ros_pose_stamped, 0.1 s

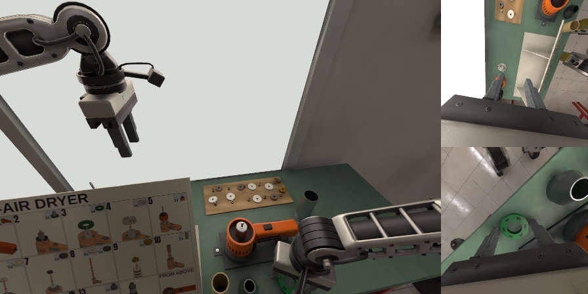R 299 -132 837, 0 0 -100, 17 98 0, 67. L 400 259 1131, 0 0 -100, -97 -24 0, 42. Base. Head 9 37. Camera 126 14 1359, 79 13 -61, 16 -99 0
right_pose: {position: {x: 0.2993, y: -0.1317, z: 0.8369}, orientation: {x: -0.087, y: -0.996, z: -0.001, w: 0.000}}
right_gripper: {position: 0.0668}
left_pose: {position: {x: 0.3998, y: 0.2595, z: 1.1312}, orientation: {x: -0.789, y: 0.615, z: -0.002, w: 0.001}}
left_gripper: {position: 0.0425}
base: {forward: 0.0000, left: 0.0000, turn_left: 0.000}
head: {pan: 0.163, tilt: 0.651}

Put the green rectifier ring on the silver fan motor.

right_pose: {position: {x: 0.2993, y: -0.1316, z: 0.8362}, orientation: {x: -0.087, y: -0.996, z: -0.002, w: 0.000}}
right_gripper: {position: 0.0627}
left_pose: {position: {x: 0.3999, y: 0.2594, z: 1.1311}, orientation: {x: -0.789, y: 0.614, z: -0.003, w: 0.000}}
